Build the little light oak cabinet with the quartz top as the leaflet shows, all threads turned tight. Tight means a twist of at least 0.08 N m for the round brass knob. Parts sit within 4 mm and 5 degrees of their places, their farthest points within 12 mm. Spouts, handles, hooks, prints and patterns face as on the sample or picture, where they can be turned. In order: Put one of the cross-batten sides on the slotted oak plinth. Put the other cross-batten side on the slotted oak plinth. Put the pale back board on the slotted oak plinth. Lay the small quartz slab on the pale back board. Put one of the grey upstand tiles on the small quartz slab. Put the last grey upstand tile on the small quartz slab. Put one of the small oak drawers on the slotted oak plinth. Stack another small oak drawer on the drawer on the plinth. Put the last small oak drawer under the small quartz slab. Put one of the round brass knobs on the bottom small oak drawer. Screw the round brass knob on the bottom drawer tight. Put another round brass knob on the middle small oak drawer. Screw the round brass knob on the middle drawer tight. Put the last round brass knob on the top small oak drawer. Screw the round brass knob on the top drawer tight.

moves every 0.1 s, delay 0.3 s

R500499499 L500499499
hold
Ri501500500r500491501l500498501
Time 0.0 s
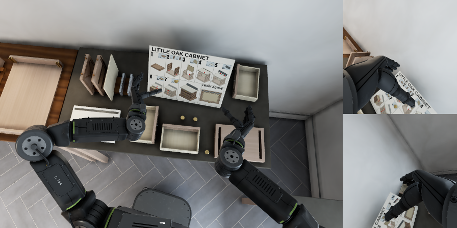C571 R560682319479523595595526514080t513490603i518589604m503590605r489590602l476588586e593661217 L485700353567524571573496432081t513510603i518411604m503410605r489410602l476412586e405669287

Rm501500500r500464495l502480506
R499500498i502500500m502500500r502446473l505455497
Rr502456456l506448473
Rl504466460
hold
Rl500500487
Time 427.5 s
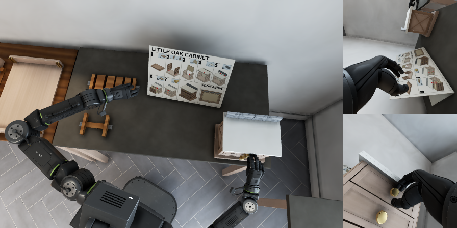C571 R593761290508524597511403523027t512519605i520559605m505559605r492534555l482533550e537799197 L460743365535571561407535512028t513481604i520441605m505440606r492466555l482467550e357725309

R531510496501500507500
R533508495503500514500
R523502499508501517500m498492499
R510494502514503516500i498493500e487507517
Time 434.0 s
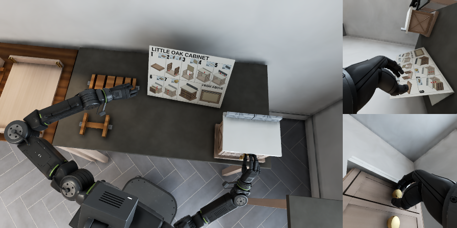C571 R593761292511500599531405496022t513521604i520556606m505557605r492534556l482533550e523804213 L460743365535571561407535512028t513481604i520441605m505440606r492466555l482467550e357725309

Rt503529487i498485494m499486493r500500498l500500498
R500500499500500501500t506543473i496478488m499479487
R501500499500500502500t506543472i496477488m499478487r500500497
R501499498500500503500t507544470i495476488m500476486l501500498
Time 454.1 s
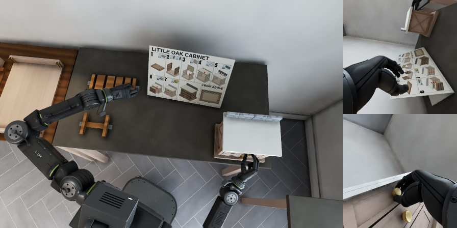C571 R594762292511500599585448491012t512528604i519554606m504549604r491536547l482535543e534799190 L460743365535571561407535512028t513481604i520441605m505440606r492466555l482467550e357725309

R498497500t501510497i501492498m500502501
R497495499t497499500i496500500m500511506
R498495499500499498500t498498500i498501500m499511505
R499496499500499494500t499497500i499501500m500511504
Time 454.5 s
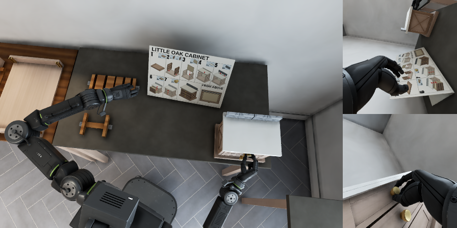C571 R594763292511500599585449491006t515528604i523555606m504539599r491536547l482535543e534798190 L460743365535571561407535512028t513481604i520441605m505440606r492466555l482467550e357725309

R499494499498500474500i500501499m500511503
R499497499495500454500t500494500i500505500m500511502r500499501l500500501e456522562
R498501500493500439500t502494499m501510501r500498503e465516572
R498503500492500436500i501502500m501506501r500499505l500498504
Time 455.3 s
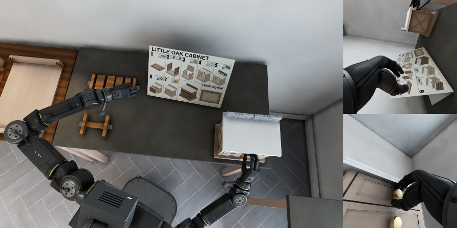C571 R593761292511501599530405498029t512518604i519560606m504559605r491534550l481534545e524804210 L460744365535571561407535512028t513481604i520441605m505440606r492466555l482467550e357725309

R495508498486498492500t500501500r500500502l500500501e519491474
R515509498493499494500m501500500r500500502l500500501e518492494
R531507496498500496500l500500501e519493508
R535504496m499497499
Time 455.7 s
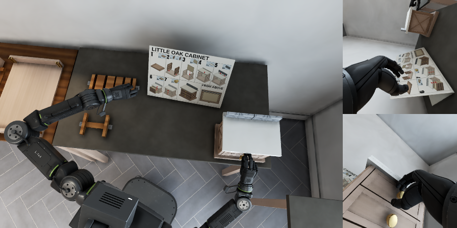C571 R588763291509521597509402520029t513518605i520560606m505560606r491534553l482533549e532801200 L460743365535571561407535512028t513481604i520441605m505440606r492466555l482467550e357725309

R526496497m497493498r500500501
R506487498m499497499
R481486500i499495499
R464491501500500500500i499497499m500501500
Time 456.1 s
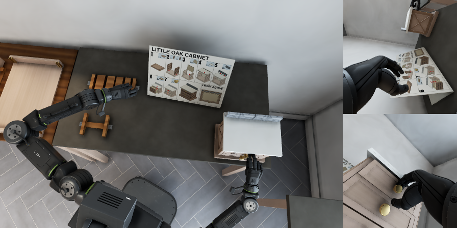C571 R597764291510524597503403523031t513519604i521564606m506561605r491534555l482533550e538799200 L459744365535571561407536512028t513481604i520441605m505440606r492466555l482467550e357725309

R465500502m500504501
R478508502i500501500
R501511500m500502501
R520510498
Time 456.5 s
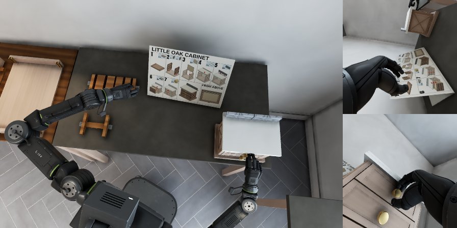C571 R591761291510524597504403524027t513519604i520559605m505558605r491534555l482533550e538798197 L460743365535571561407535512028t513481604i520441605m505440606r492466555l482467550e357725309

R532506496
R535502495m499497499
R523494496m498494498e518493501
R506487497i499495499
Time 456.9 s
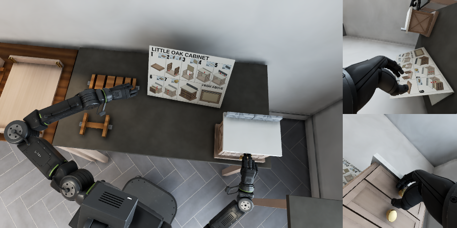C571 R591764291510524597504403524030t513519604i520560605m506565607r491534555l482533550e534800198 L459743365535571561407535512028t513481604i520441605m505440606r492466555l482467550e357725309

R482487500i499495499m500499500
R465492501i499497500
R465501503i500499500
R477507502m501502501
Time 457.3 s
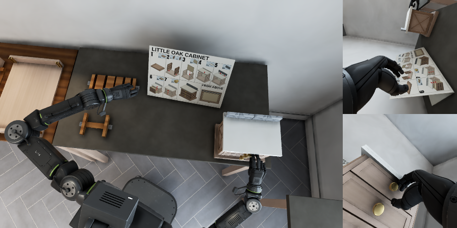C571 R598762290510524597504403524027t513519604i520560605m505558604r491534555l482533550e540798200 L460743365535571561407535512028t513481604i520441605m505440606r492466555l482467550e357725309

R501511500i500501500
R520509498
R533506496
R534502495
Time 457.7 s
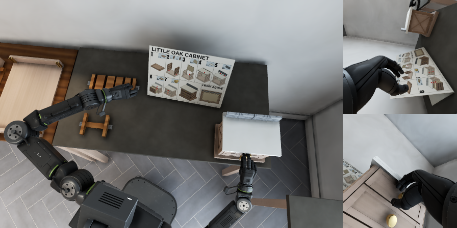C571 R588762291510524597504403524027t513519604i520559605m505559605r491534555l482533550e534800196 L460743365535571561407535512028t513481604i520441605m505440606r492466555l482467550e357725309

R523495496m498494498
R506487497i499495500m499496499
R482487500i499495500m500499500e498499487
R466492501i500497500
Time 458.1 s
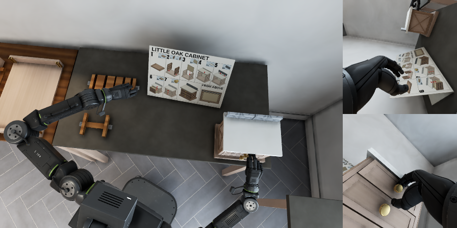C571 R595764291510524597503403524032t513519604i521564606m506563606r491534555l482533550e538799200 L459743365535571561407536512028t513481604i520441605m505440606r492466555l482467550e357725309

R465501502i500499500m500504501
R477508502
R501511500i500501500m500502500
R520509498
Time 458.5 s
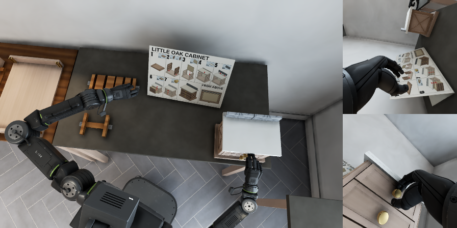C571 R591761291510524597504403524027t513519604i520559605m505558605r491534555l482533550e538798197 L460743365535571561407535512028t513481604i520441605m505440606r492466555l482467550e357725309

R533506496
R534502495m500498499
R522494496m499494499
R505487498i499495499
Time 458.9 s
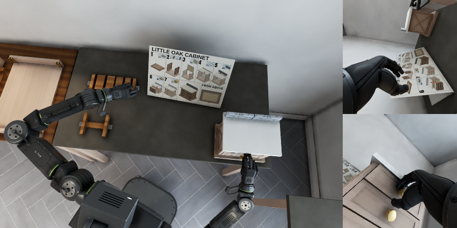C571 R591764291510524597504403524030t513519604i520560606m506564606r491534555l482533550e535800198 L460743365535571561407535512028t513481604i520441605m505440606r492466555l482467550e357725309

R482487500i499495499m500499500
R466492502e486504485
R465501502i500499500m500504501
R477508502i500501500m500503501
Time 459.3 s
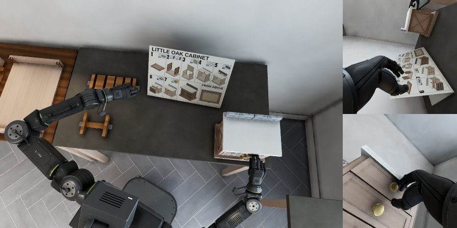C571 R598762290510524597504403524027t513519604i520560605m505557605r491534555l482533550e540798200 L460744365535571561407535512028t513481604i520441605m505440606r492466555l482467550e357725309

R501511500
R520510498500499501500
R532508496501500508500
R532506495502500515500m500498499
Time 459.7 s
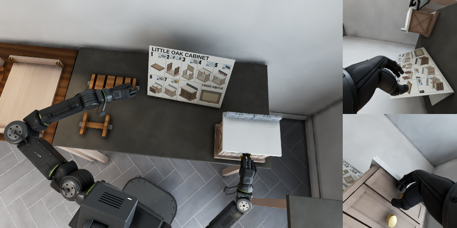C571 R588763291510524597504403524028t513519604i520559605m505560605r491534555l482533550e535800196 L459743365535571561407535512028t513481604i520441605m505440606r492466555l482467550e357725309

R522499497508501517500m499494498
R508492499514503515500i498494500m499495499
R493489503519504513500i499493500m500499500e469513527
R483491504520505511500i500497500e462513528
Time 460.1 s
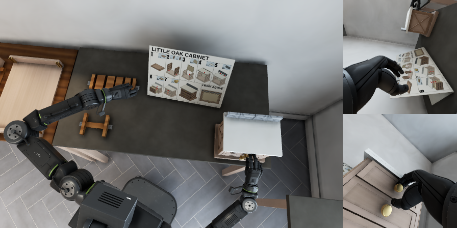C571 R596765291507523597513403522032t513519604i521566606m506562605r491534555l482533550e537799199 L459743365535571561407536512028t513481604i520441605m505440606r492466555l482467550e357725309

R485495503514504507500i500499500
R492497501508502504500i500501500
R498499500
hold
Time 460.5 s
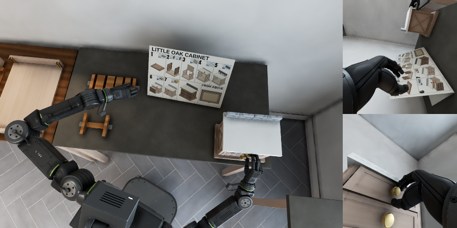C571 R595762292509504599529404501027t513519604i520558605m505559605r491534555l482533550e529802207 L460743365535571561407535512028t513481604i520441605m505440606r492466555l482467550e357725309

hold
R501500496
R501500494
hold
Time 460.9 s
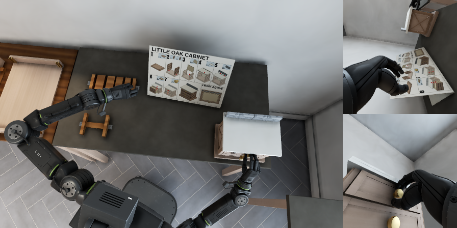C571 R593761292510500599531405497028t513519604i520559605m506560605r491534555l482533550e525803210 L460743365535571561407535512028t513481604i520441605m505440606r492466555l482467550e357725309

hold
hold
hold
R500499499t500504500i500494500m500495500
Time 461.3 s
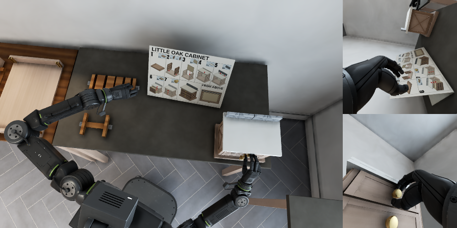C571 R594761291510500599531405497028t513519604i520559605m506560605r491534555l482533550e525803209 L460743365535571561407535512028t513481604i520441605m505440606r492466555l482467550e357725309

hold
Rt500504500i500494500m500495500
Rt500504500i500496500m500495500
hold
Rt500508498i499495498m500497498
Rt503527489i498485494m499488494r500500498l501500498
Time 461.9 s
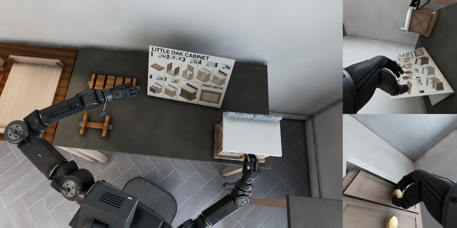C571 R594761291510500599531405497020t513522604i520554606m506555605r491534555l482533550e525803209 L460743365535571561407535512028t513481604i520441605m505440606r492466555l482467550e357725309

Rt506541475i496477489m499480488
Rt507545469i496474487m498478487r500500497
Rt508545468i494473486m499477487l501500498
Rt507544469r500500498
R500499500500500501500t506541473i495474487m499480489r500500498l500500498
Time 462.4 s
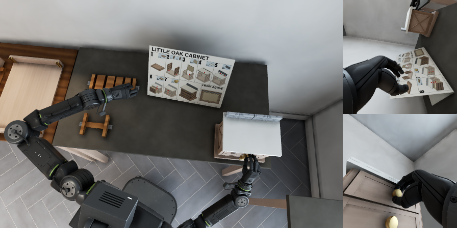C571 R594761291510500599531405497013t513526604i521551605m504551604r491534554l482533549e525803209 L460743365535571561407535512028t513481604i520441605m505440606r492466555l482467550e357725309

R500500501500500503500t504536479i495478490m499483491r500500498l500500498
R500500502500500504500t503530485i496482492m499487493r500500498
R500500502501500507500t502523491i497486495m499491496r500500498l500500498
R500500502501500511500t501515495i497490497m500495498r500501498
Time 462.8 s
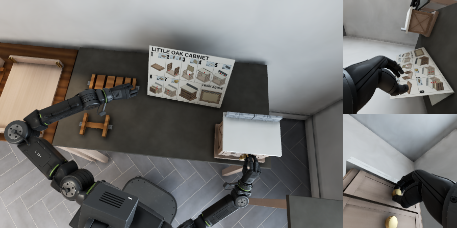C571 R594761291510500599531405497012t513526604i521551605m505550604r492534552l483533547e525803209 L460743365535571561407535512028t513481604i520441605m505440606r492466555l482467550e357725309

R499500501502500516500t500508498i497494498m501498499r500501498l500501498
R500501501502500519500t501506498i498494498r500501498
R500501501502500520500t503509498i498493498
R500501500502500520500t504516495i497490496m500492497r500501499l500501500
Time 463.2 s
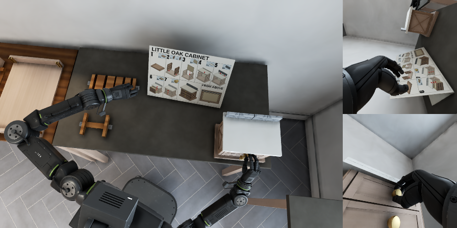C571 R594761292510500599536407496012t513526604i521551605m504551604r492533550l482533545e524804209 L460743365535571561407535512028t513481604i520441605m505440606r492466555l482467550e357725309

R500501500502500520500t506528488i497484493m500487494r500501500
R500500500502500521500t509539478i496477489m499480490
R500501500502500517500t511539477i496477489
R500501500501500511500r499501500
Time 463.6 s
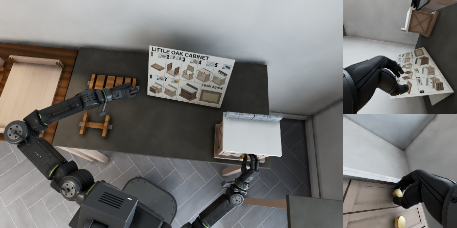C571 R594761292510500599558419494014t510525604i520552606m505553605r492535547l482534543e524804204 L460743365535571561407535512028t513481604i520441605m505440606r492466555l482467550e357725309

Rt514536480i496479490m498481490
R501501500t514531484i497481491m498484492r500501499
Rt514526488i497484493m498486494l500500499
Rt514521492i498487495m499489496
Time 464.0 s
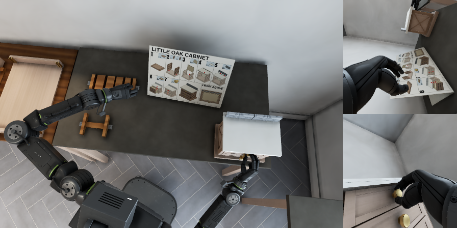C571 R593761292510500599572431492012t506527603i520550605m506553605r492535548l482535543e527802198 L460743365535571561407535512028t513481604i520441605m505440606r492466555l482467550e357725309

Rt507511497i501491497m501495498
R501500500t497501500i500499500m501501501r500500501l500500501
R501499500t497500500i499500500m501503501
Rt498500499m501503500
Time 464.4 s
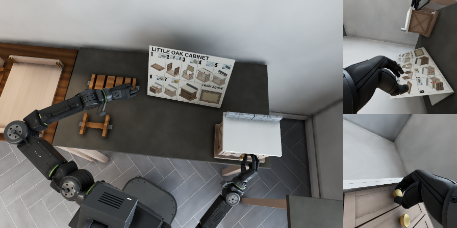C571 R594761292510500599573433492013t509526604i519552605m504551604r492536547l481535543e528802197 L460743365535571561407535512028t513481604i520441605m505440606r492466555l482467550e357725309

Rt499499499i500501500m501503500
R500499498t500498499i500502499m500504499
R499499492t502492500i500508499m500508500r500500501l501499502
R498499484t504493501i501508499m500506500r500498505
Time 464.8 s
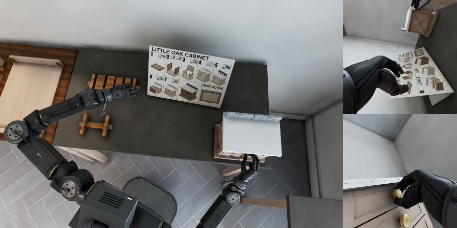C571 R594761292510500599574433492017t507524604i519553606m505553605r492536548l481535543e528802197 L460743365535571561407535512028t513481604i520441605m505440606r492466555l482467550e357725309

R498500477t505496501i501505500l501498503
R497499473r500499502l501498503
R498500477r500500502
hold
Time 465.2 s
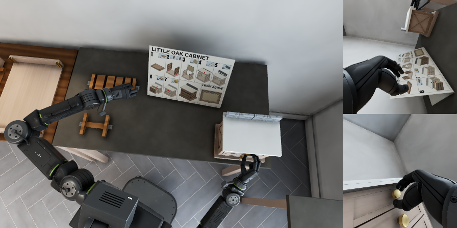C571 R594761291510500599574433493029t508518604i519560605m505560605r492536549l482534545e528801195 L460743365535571561407535512028t513481604i520441605m505440606r492466555l482467550e357725309

Rl500500501
Rt501500500r500500502l500500501
R500499499l500500501
Rl500500501
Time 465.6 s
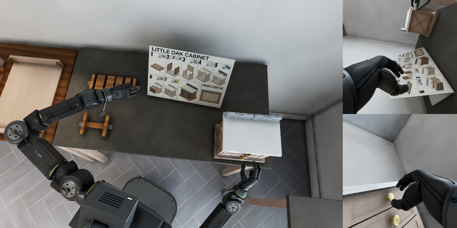C571 R593761283510500599574433493031t512517604i520561605m505561605r492534553l483532548e525801189 L460743365535571561407535512028t513481604i520441605m505440606r492466555l482467550e357725309

R499498494t500494500i500506500m500506500r500499501
R498496486t500488500i500512500m500512500
R497492475t500486500i500514500m500514500l500501501
R497489463
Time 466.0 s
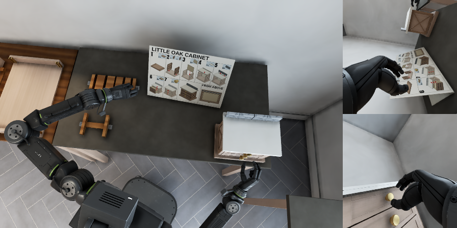C571 R593761283510500599574433493031t513517604i520561605m505561605r492534555l482532549e525801189 L460743365535571561407535512028t513481604i520441605m505440606r492466555l482467550e357725309

R496487456t500495500
R496486453i500501500e488486463
R496487457e488487467
R496489464e488489474
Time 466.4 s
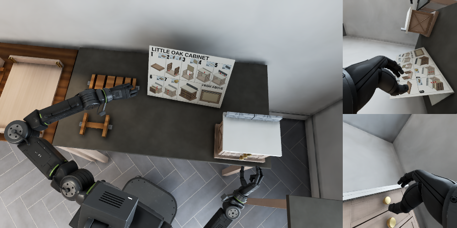C571 R592760278510500599574433493055t512506604i520573605m505573605r492533556l482532550e524799183 L460743365535571561407535512028t513481604i520441605m505440606r492466555l482467550e357725309

R497492474
hold
hold
hold
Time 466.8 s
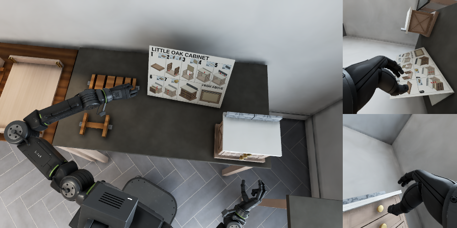C571 R591755261510501599574433493060t512503604i520576605m505576605r492533556l482533550e520795170 L460743365535571561407535512028t513481604i520441605m505440606r492466555l482467550e357725309

hold
hold
hold
hold
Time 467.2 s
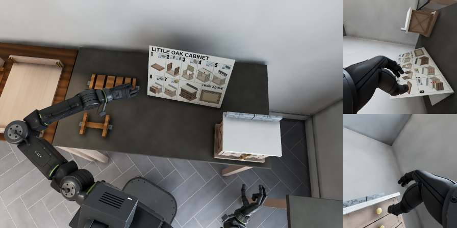C571 R590754258510500599574433493060t512503604i520576605m505576605r492533556l482533550e519794168 L460743365535571561407535512028t513481604i520441605m505440606r492466555l482467550e357725309

hold
hold
hold
hold
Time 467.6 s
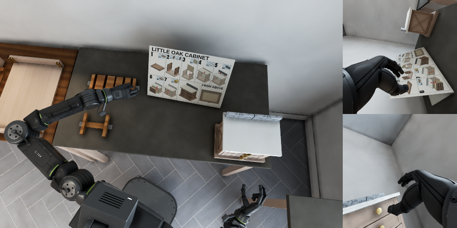C571 R590754258510500599574433493060t512503604i520576605m505576605r492533556l482533550e519794168 L460743365535571561407535512028t513481604i520441605m505440606r492466555l482467550e357725309

hold
hold
hold
hold
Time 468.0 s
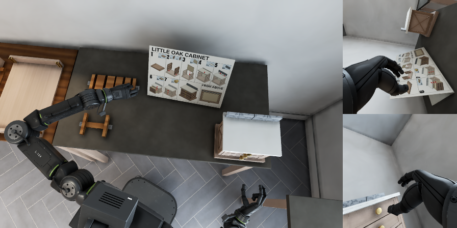C571 R590754258510500599574433493060t512503604i520576605m505576605r492533556l482533550e519794168 L460743365535571561407535512028t513481604i520441605m505440606r492466555l482467550e357725309

done
